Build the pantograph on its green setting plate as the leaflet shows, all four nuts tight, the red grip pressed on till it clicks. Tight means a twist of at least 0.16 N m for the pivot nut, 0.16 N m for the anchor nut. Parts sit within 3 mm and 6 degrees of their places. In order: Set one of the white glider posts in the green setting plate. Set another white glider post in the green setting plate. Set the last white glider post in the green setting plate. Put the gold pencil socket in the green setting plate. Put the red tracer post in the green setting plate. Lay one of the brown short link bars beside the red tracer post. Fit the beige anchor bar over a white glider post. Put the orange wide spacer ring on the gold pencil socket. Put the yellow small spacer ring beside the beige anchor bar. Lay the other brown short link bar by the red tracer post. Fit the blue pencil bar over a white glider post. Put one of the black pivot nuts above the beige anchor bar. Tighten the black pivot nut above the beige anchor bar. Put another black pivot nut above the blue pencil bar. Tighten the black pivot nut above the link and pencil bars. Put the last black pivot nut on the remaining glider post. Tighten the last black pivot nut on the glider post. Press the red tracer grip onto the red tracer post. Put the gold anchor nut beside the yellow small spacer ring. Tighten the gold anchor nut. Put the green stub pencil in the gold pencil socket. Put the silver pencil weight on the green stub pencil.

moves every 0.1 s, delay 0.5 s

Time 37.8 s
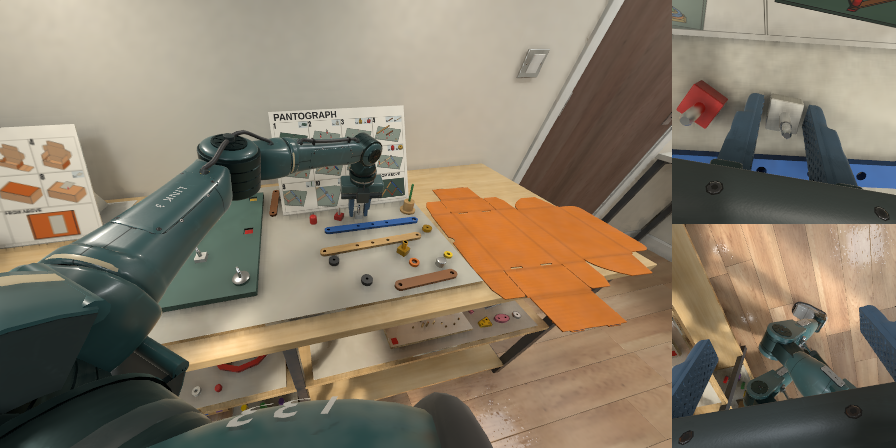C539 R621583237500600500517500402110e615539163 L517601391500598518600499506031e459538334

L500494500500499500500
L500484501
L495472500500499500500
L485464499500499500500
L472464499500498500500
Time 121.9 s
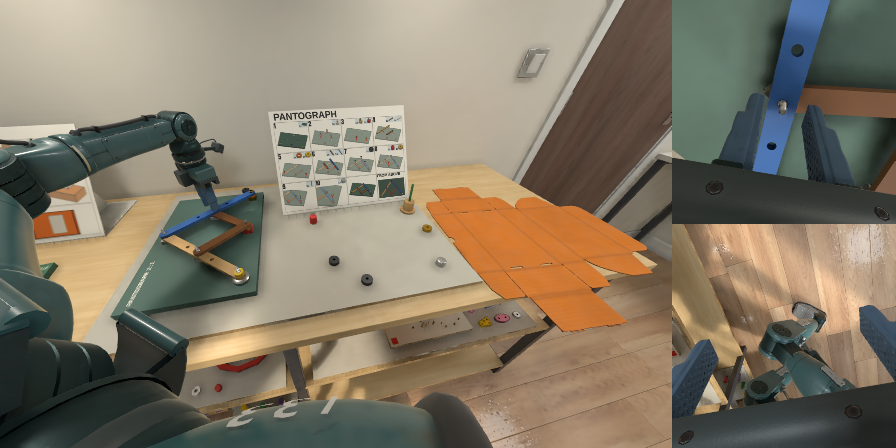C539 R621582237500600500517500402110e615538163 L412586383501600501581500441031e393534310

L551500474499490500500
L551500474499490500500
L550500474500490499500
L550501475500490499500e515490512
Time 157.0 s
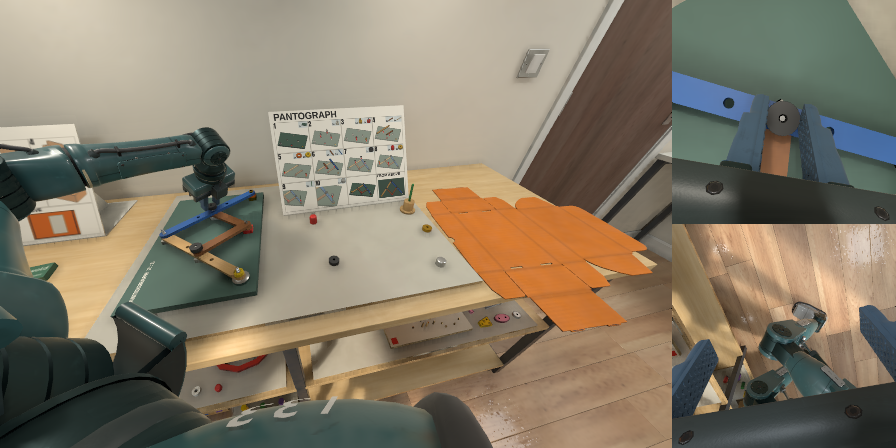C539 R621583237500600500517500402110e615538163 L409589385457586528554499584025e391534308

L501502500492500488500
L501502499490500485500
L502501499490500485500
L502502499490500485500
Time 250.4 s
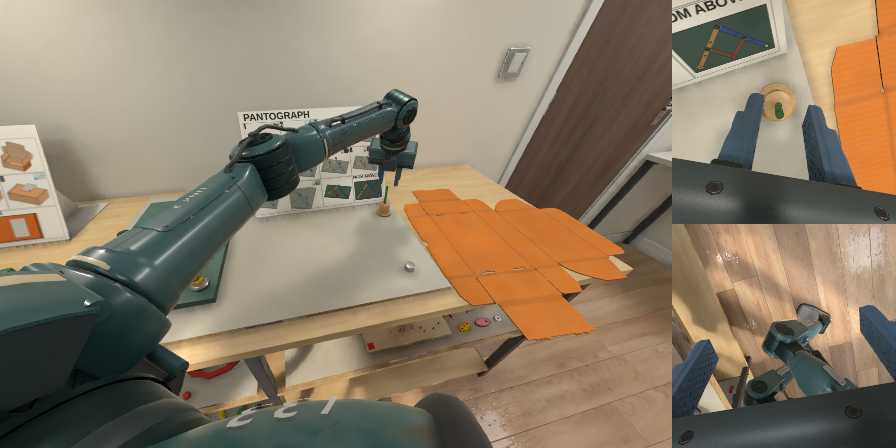C539 R620582237500600500517500402110e615536162 L537577396511594533595500470031e474537331

L499511500
L499508501
L500504501
L500501500
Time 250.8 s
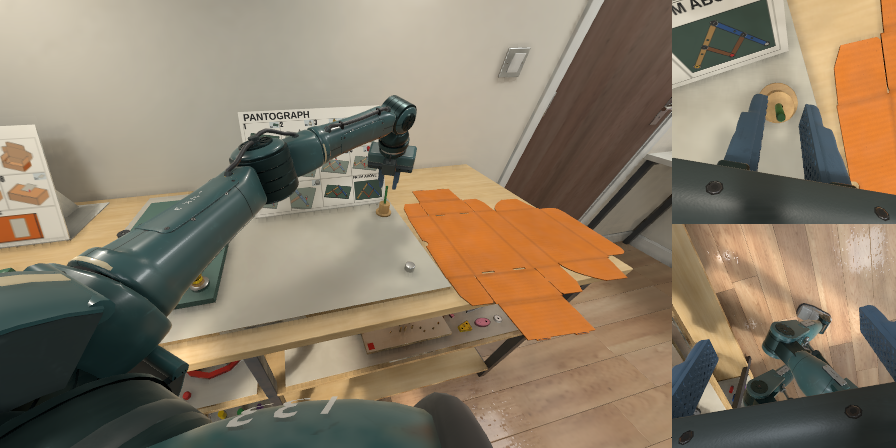C539 R621582237500600500517500402110e615536162 L537582396510594533595500470017e473539331

hold
hold
L500500500500500500486
hold
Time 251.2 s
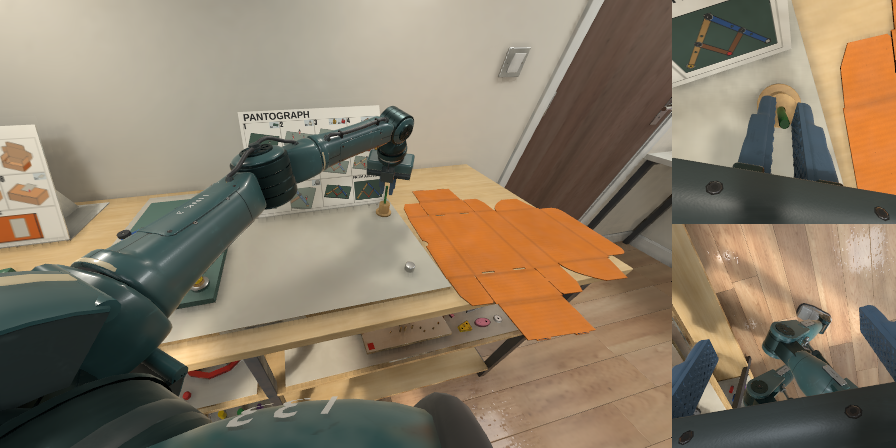C539 R621582237500600500517500402110e615536162 L537585396510594533595500470014e472541331

hold
hold
L500499500
L500494500
L500486500
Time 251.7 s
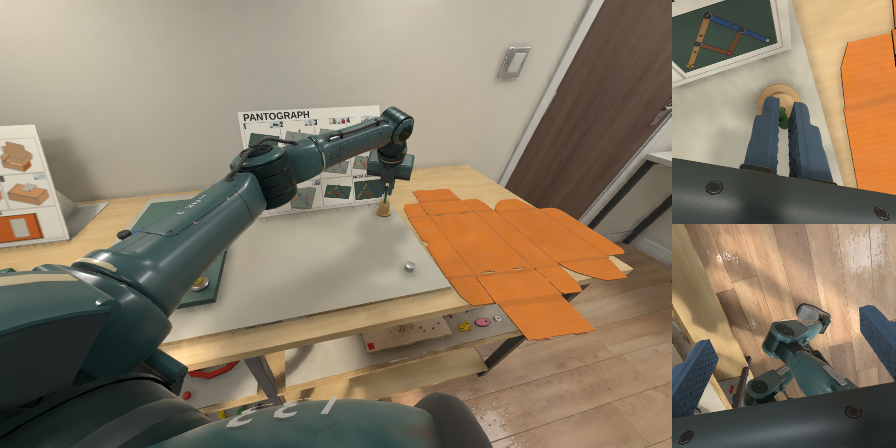C539 R621582237500600500517500402110e615536162 L537585396511594533595500470006e472541331

L500479499
L500476499
L498476499
L493477498500499500500
L477483494500497500500
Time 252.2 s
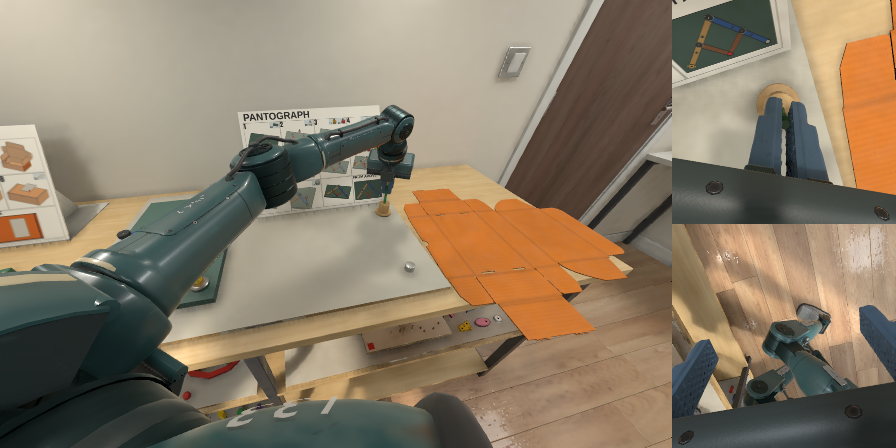C539 R621582237500600500517500402110e615536162 L537582396511594533595500470006e472540331

L459490489500495500500e449497511
L448498486499494500500
L446502484499494500500
L446504483499494500500
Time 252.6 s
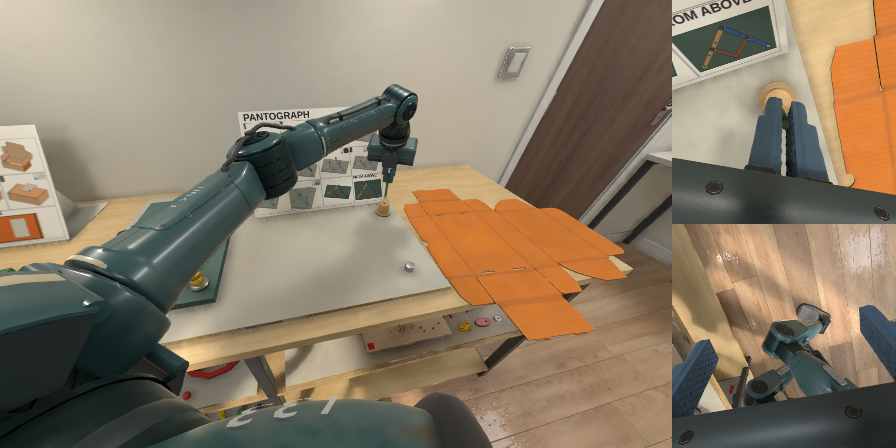C539 R620582237500600500517500402110e615536162 L536573395510594533596500470006e472535331

L446504483499494501500
L446504484499494500500
L446504484499494500500
L445504485499494500500e450503484
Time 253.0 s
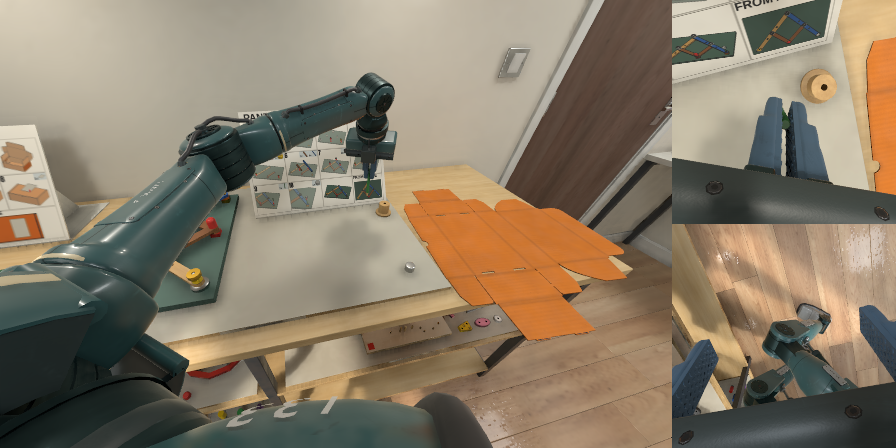C539 R621582237499600500517500402110e615536162 L517570390508593535598500478006e449536335

L445503487499494501500e453501481
L444503492499494501500e455501478
L444503498500494500500
L445501507500494500500
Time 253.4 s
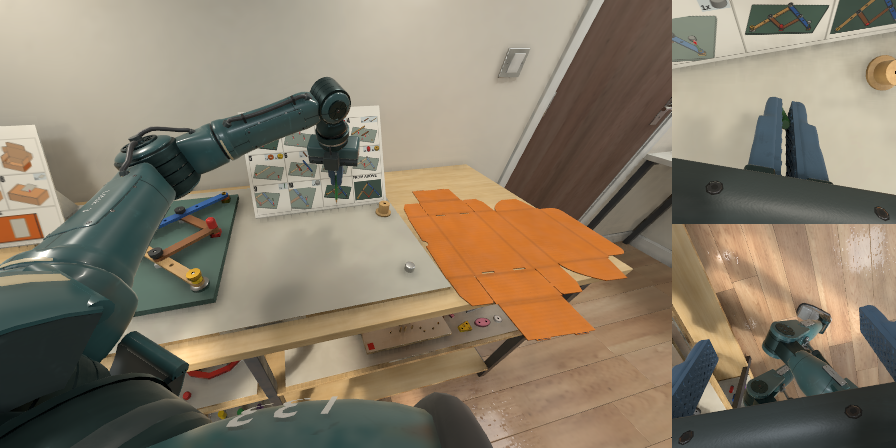C539 R621582237499600500517500402110e615536162 L494571383505593535599499486006e426539331

L446500514499494500500
L448500520499494501500
L449500523500494501500
L450500524501494500500
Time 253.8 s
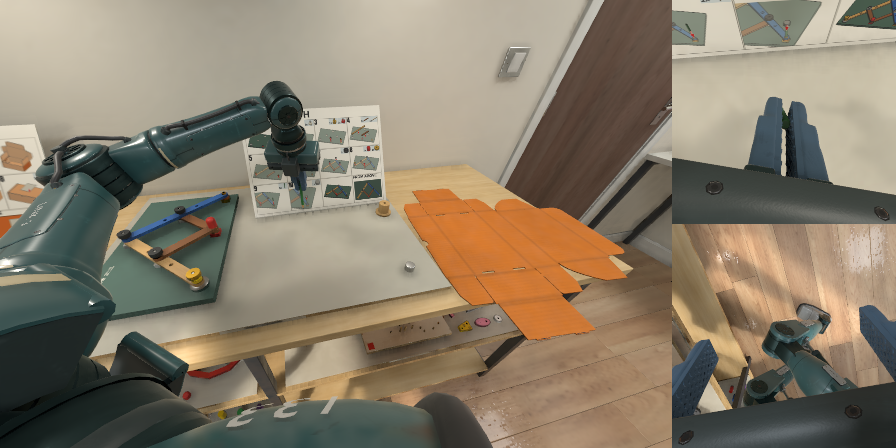C539 R621581237500600500517500402110e615536162 L471572380502593535600500495006e408539322

L450499525501494500500
L450499525500494500500e495497494
L450499525500494500500e497497497
L451498524501494501500e500496499
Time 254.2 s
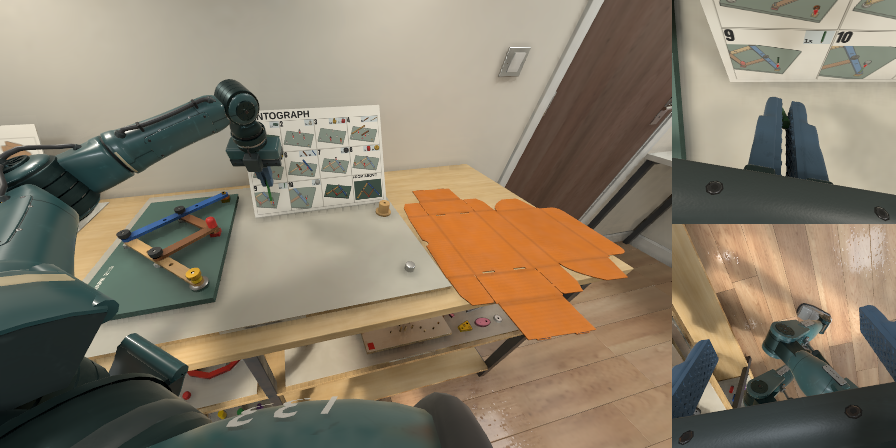C539 R621581237500600500517500402110e615536162 L449572387499594534600500503006e399540316

L454499522501495501500
L462499519501495501500
L470499515500494500500
L483499509
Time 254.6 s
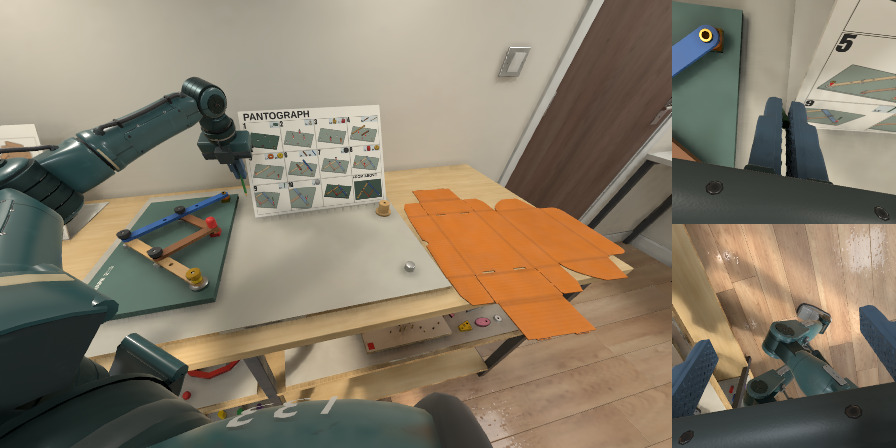C539 R620582237500600500517500402110e615536162 L428572397497594534599499512006e397540314

hold
hold
hold
L501505500
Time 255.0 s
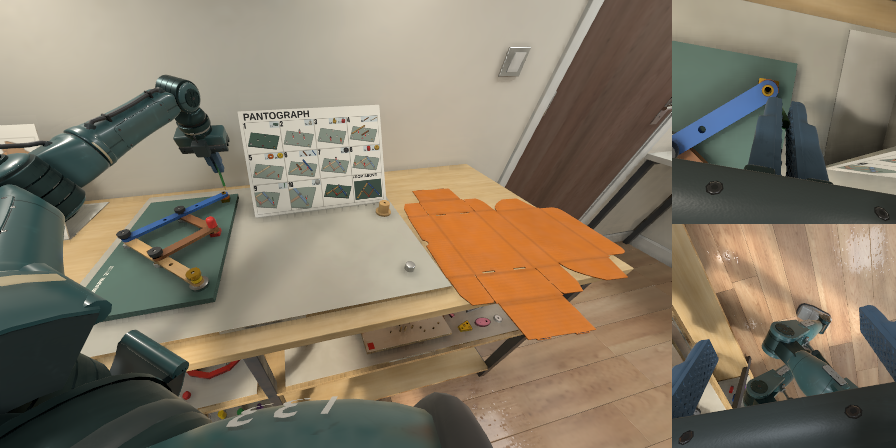C539 R621581237500600500517500402110e615536162 L411572405494594534598499520006e399539316

L502509500
L501512500
L500512500
L500512500
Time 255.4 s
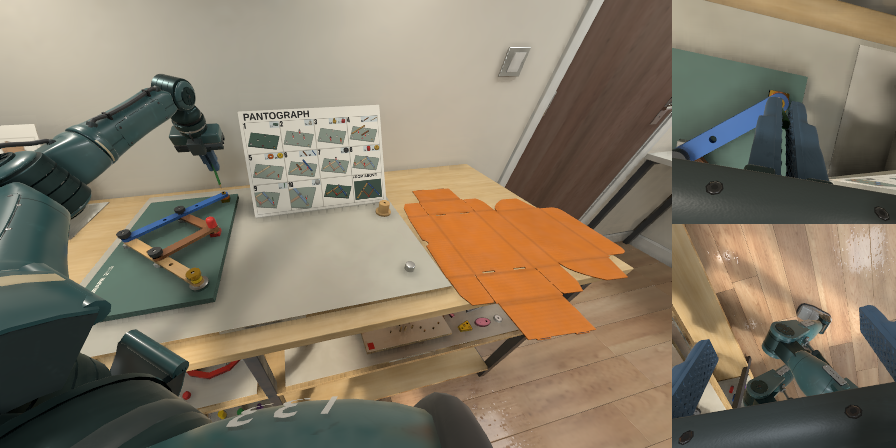C539 R621581237500600500517500402110e615536163 L410571406493594534598500521006e399539316

L500512500
L500512500
L500512501
L500512500
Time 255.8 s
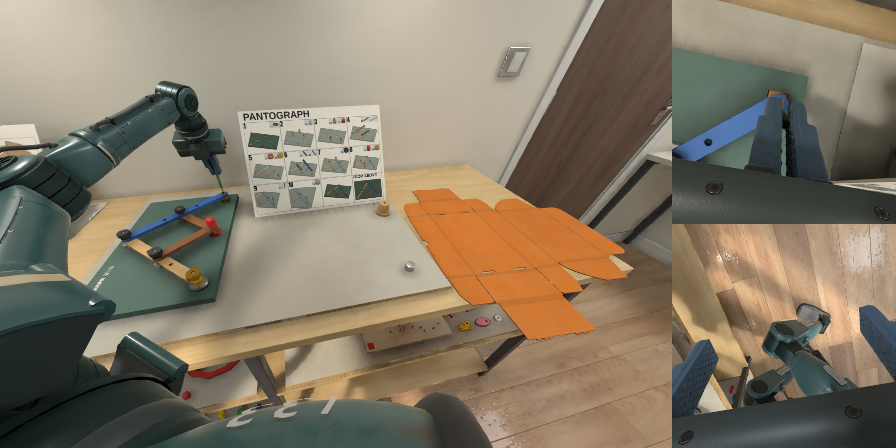C539 R621581237500600500517500402110e615536163 L410576406493594534598500521006e398540316

L500511500
L500507500
hold
L500500500
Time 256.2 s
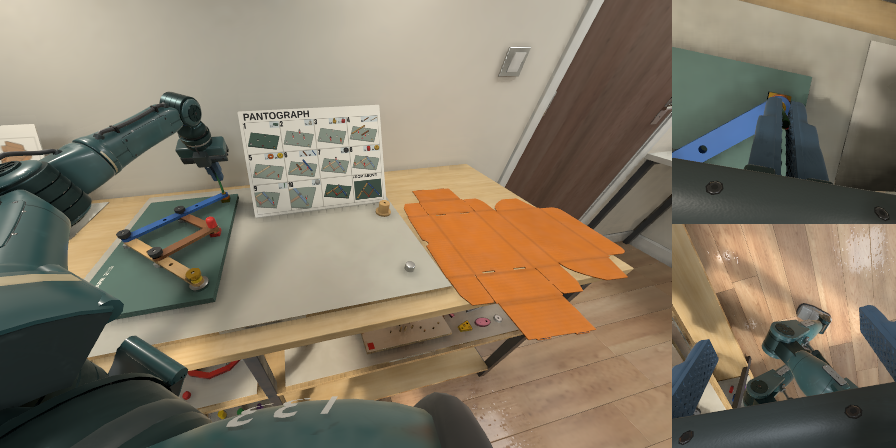C539 R621581237500600500517500402110e615536163 L410581406493594534598500521006e398541315

hold
L500500500500500500514
L500500500500500500509
hold
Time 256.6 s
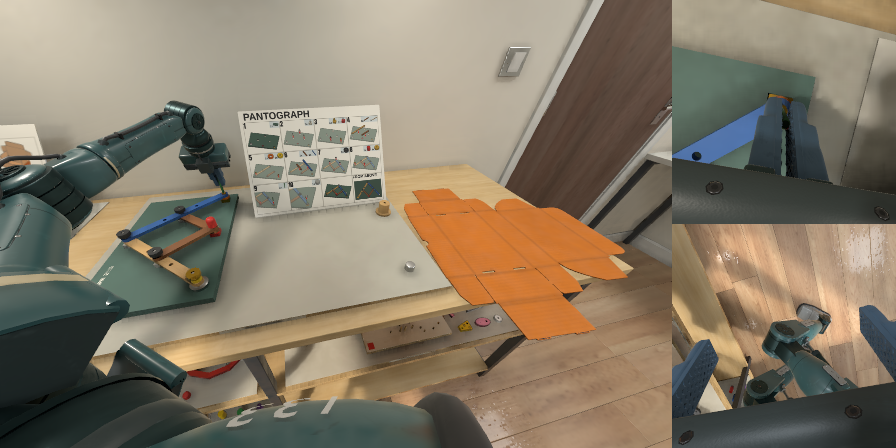C539 R621581237500600500517500402110e615536163 L410584406493594534598500521006e398542315

hold
L500498500
L500488500
L501475500
L505462497
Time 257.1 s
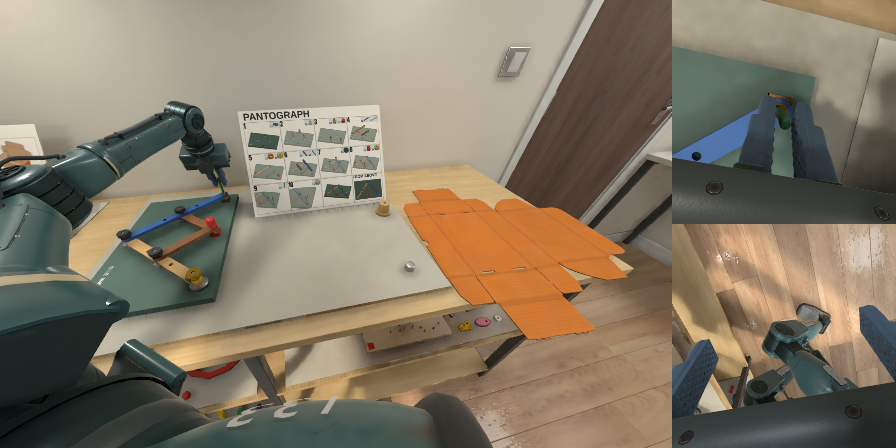C539 R621581237500600500517500402110e615536163 L410584406493594534598500521015e398542315

L512455491499500500500
L525461482
L535473474498500500515e496491495
L541487468
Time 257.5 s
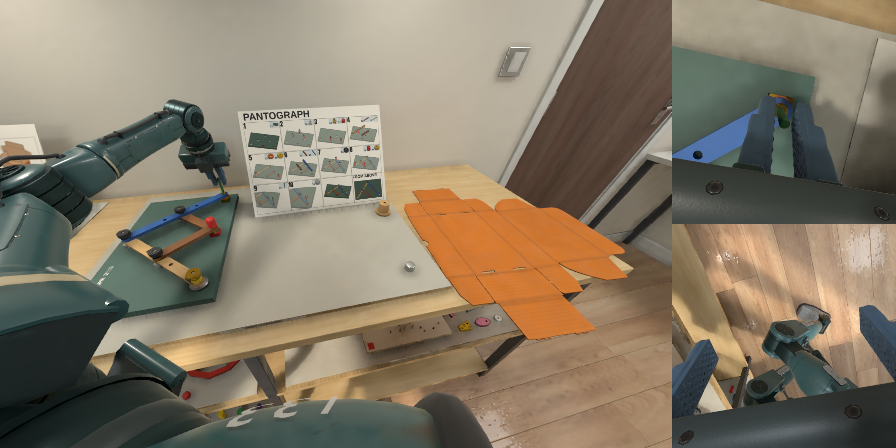C539 R621581237500600500517500402110e615536162 L410581406493594534598500521015e398541315

L544496466498499500500
L546501466
L546501466498500499500
L546501465498501498500
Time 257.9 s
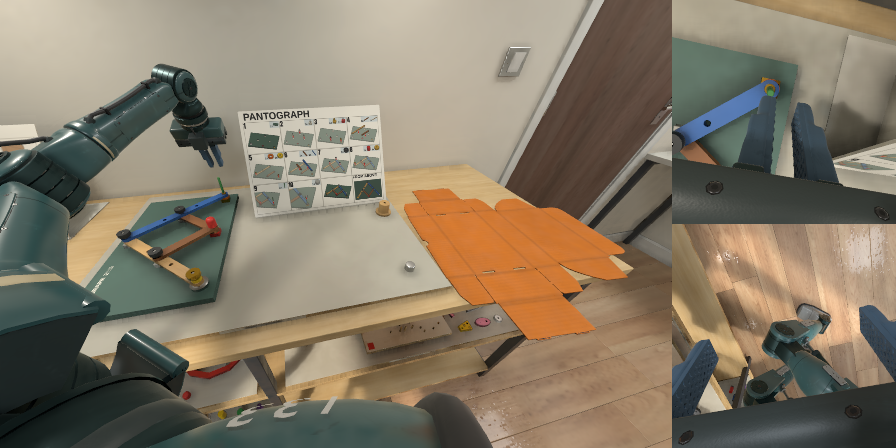C539 R621581237500600500517500402110e615536163 L417564401493594533598500521015e398537315

L547502465
L547502466499501496500e506498505
L548501466500501495500e507498506
L548500468500501495500e511497509
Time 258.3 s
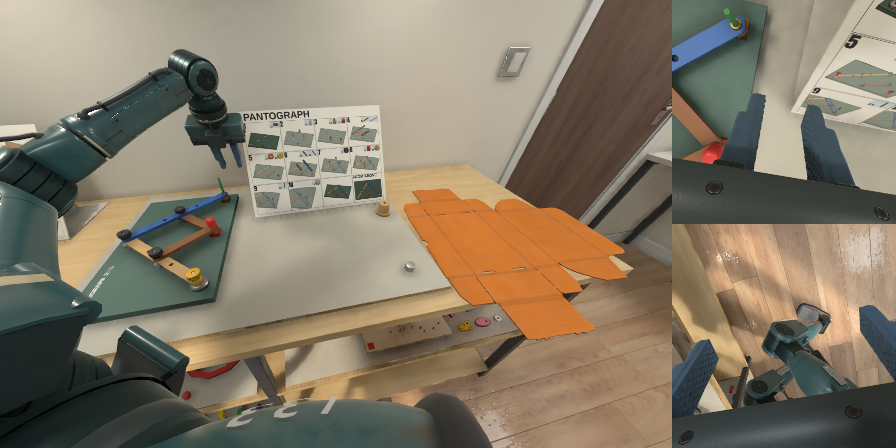C539 R620582237500600500517500402110e615536163 L436562387493595532598500521030e397537314

L550502470499502495500
L552501473498502495500
L552501475497501495500
L553500477497501495500
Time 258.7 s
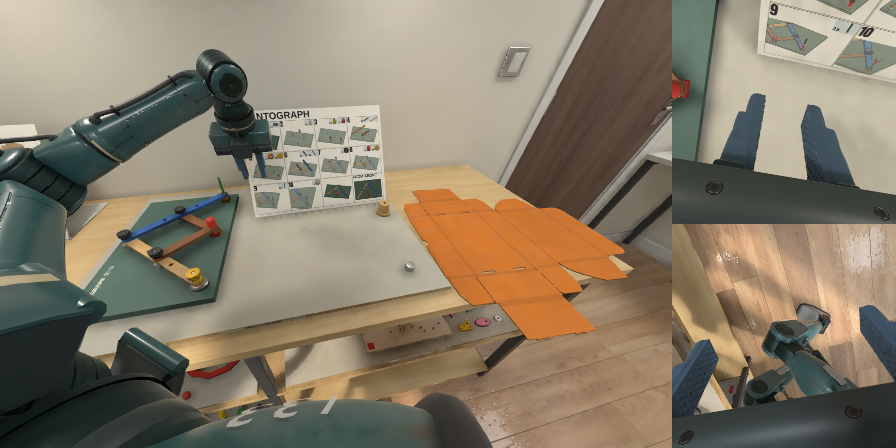C539 R620581237500600500517500402110e615536162 L455562373497595531598497520030e400537316

L554501480497501496500e538494519
L555501481497501497500
L554500482497500498500
L554500482497500499500
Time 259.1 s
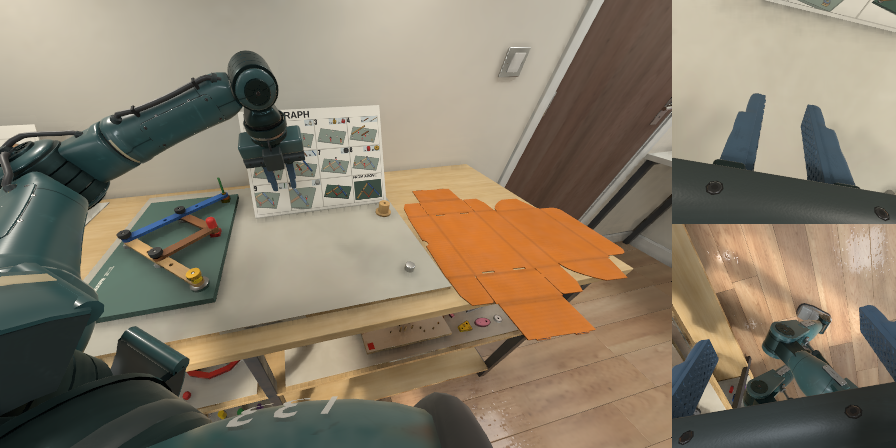C539 R621582237500600500517500402110e615536162 L476562361504595530598490518030e409536323

L554501483497500499500
L554501483497500499500
L553501483498500500500e551493503
L552506483498500502500e552492499
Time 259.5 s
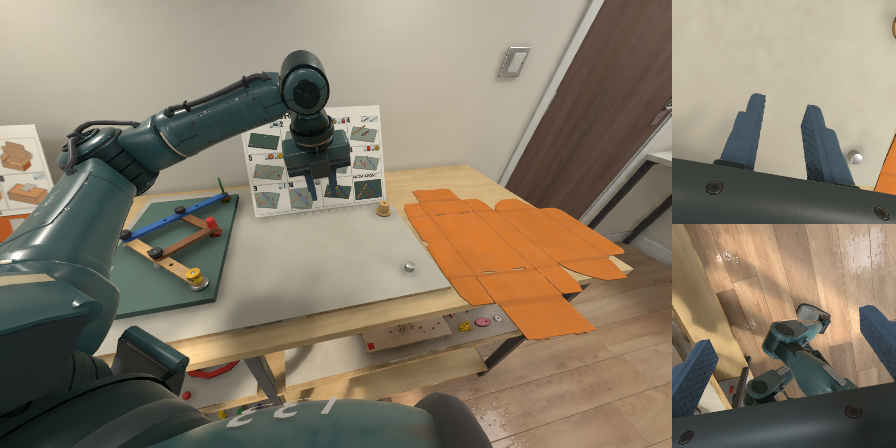C539 R620582237500600500517500402110e615536162 L499562353509596526597486518030e426534331

L549513483499499504500e553497496
L538528486499499507500
L526541490499498509500
L514549495499499507500
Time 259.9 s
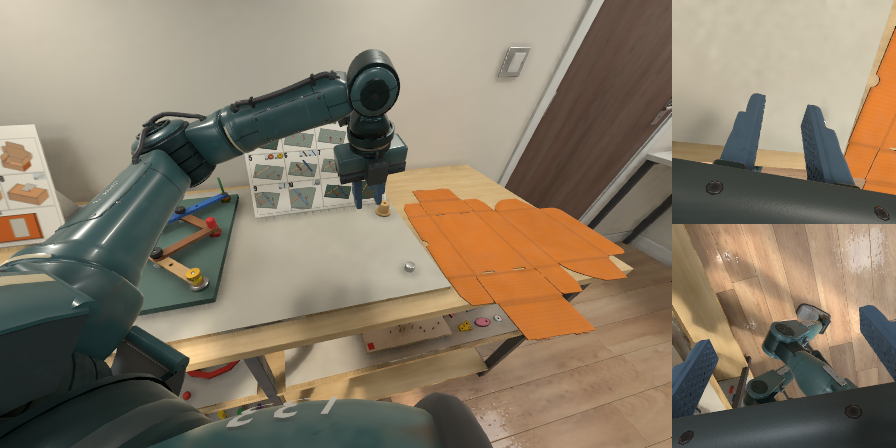C539 R621582237500600500517500402110e615536162 L522563345509597522597487519030e448532334

L505550498
L500543500499500500500
L499533500
L500518500
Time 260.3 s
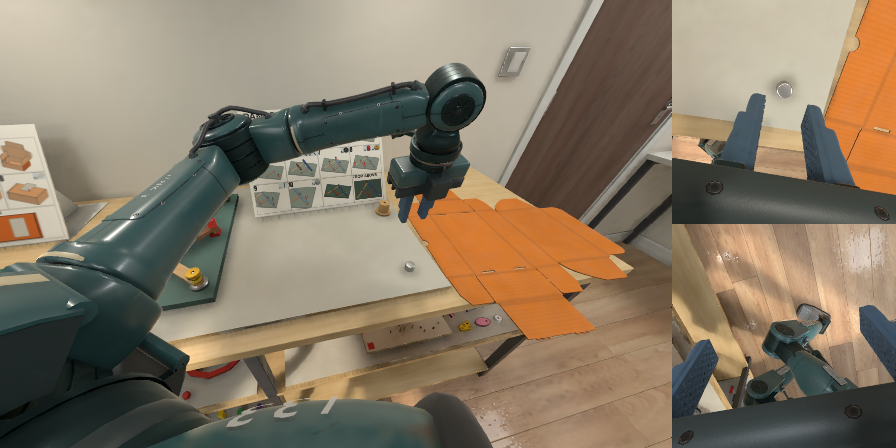C539 R620581237500600500517500402110e615536163 L540571339501598520598495520030e468534332

hold
hold
hold
hold
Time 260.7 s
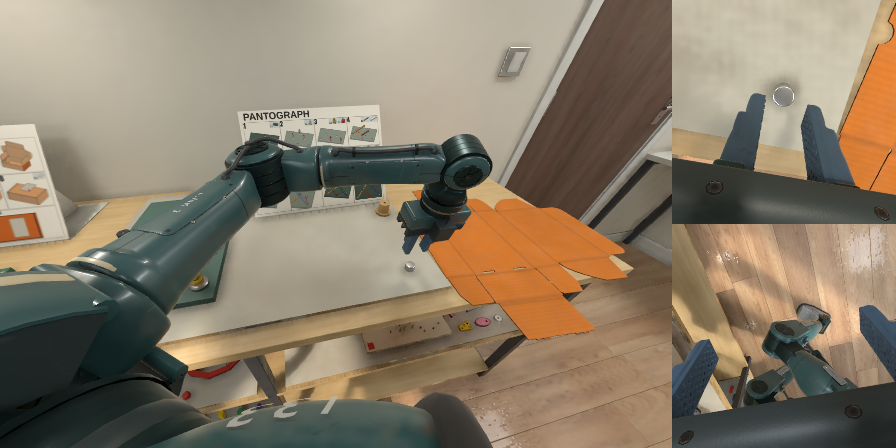C539 R621581237500600500517500402110e615536162 L543590338496598518598500521030e470543332

L500507500e500501500
L500515501e499504500
L500519501
L500516501
L500511500
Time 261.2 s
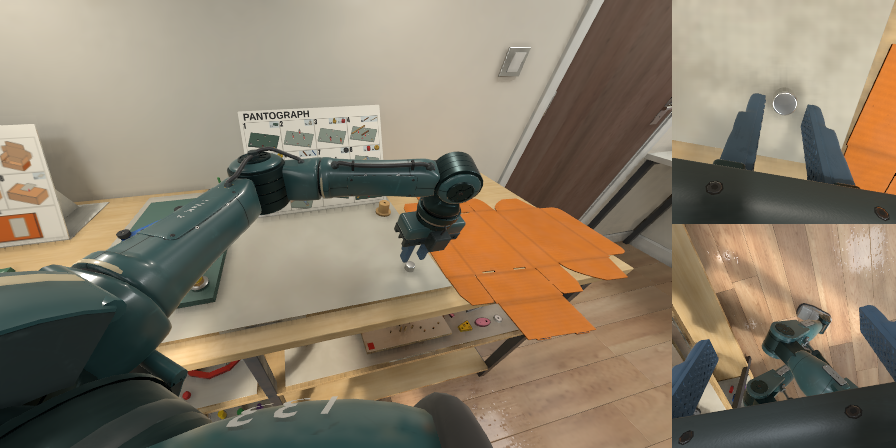C539 R621581237500600500517500402110e615536162 L543593338496598518598500521030e470544332

L500507500
L500504500
hold
hold
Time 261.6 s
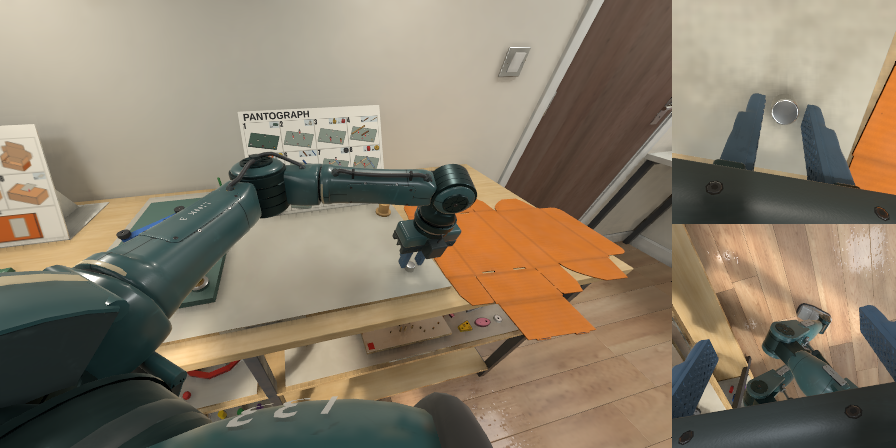C539 R620582237500600500517500402110e615536162 L543599339496598518598500522030e470547332

L500500500499500500481
hold
hold
hold
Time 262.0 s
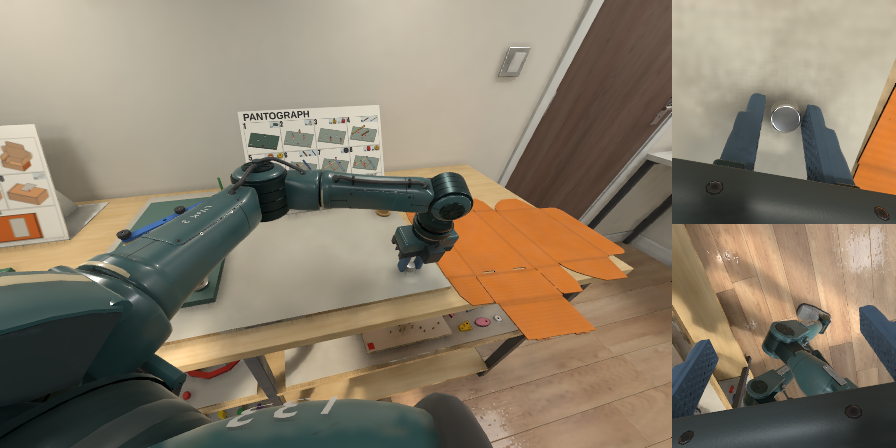C539 R621582237500600500517500402110e615536162 L543601339496598518598500521030e470548332

L499495501
L496485502
L486478508
L470478516
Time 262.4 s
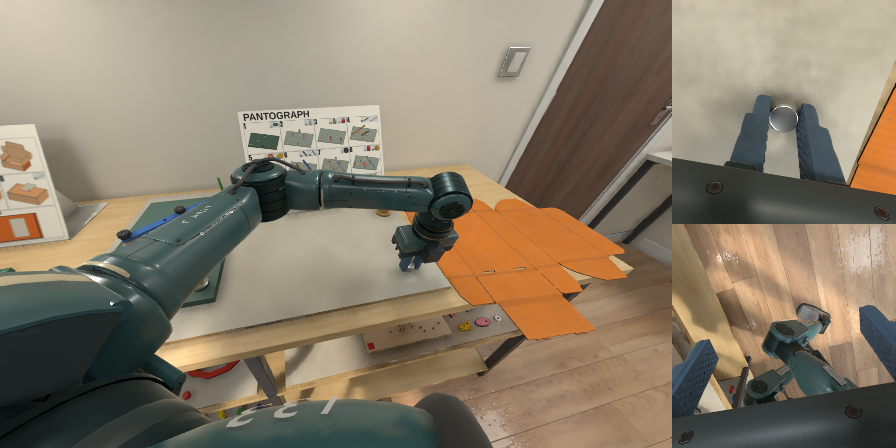C539 R621582237500600500517500402110e615536162 L543601339496598517598500521020e470548332

L457483523e458491507
Re500500500 L451487525e452491505
L450489525e452493502
L449490525e453496499
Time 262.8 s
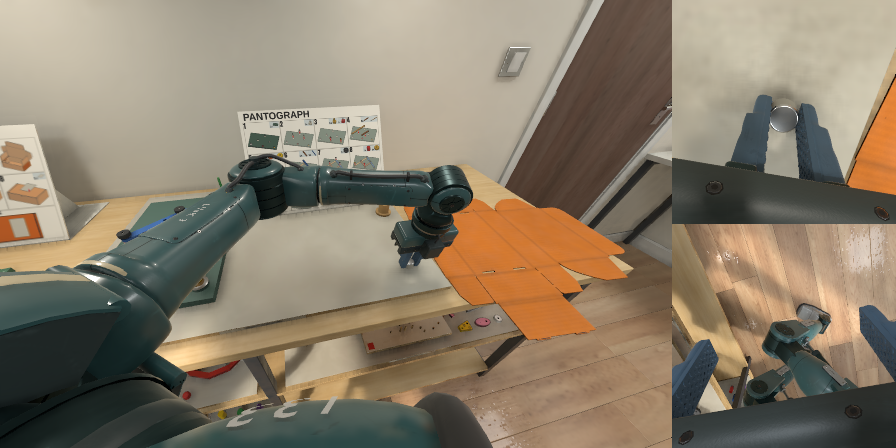C539 R620582237500600500517500402110e615536163 L540596340496598518598500521020e467546333

L450489526e455495496
L450490526e457496493
L450490526e459496491
L450490526e461495489
